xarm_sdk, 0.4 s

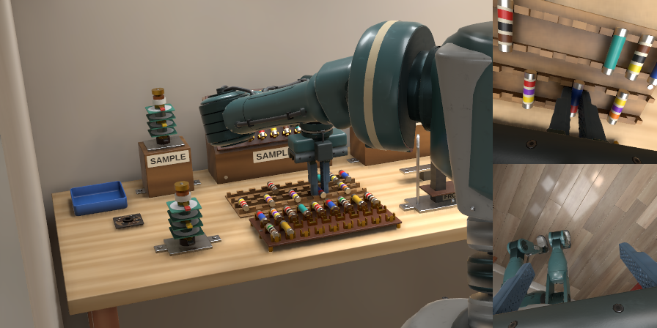R 306 -294 289, 0 0 -100, 0 -100 0, 110. L 399 502 20, 0 -1 -100, 71 -71 0, 11. Base. Camera -1017 -179 648, 81 48 -34, 49 -87 -7
right.set_servo_cartesian([306.0, -294.4, 288.6, -180.0, 0.0, 0.0])
right.set_gripper_position(850)
left.set_servo_cartesian([399.3, 501.8, 20.0, 179.8, 0.4, 44.9])
left.set_gripper_position(85)
base.move(0.0, 0.0, 0.0)

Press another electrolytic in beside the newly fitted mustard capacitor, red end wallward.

left.set_servo_cartesian([393.2, 500.0, 49.2, 179.8, 0.4, 50.6])
left.set_gripper_position(0)
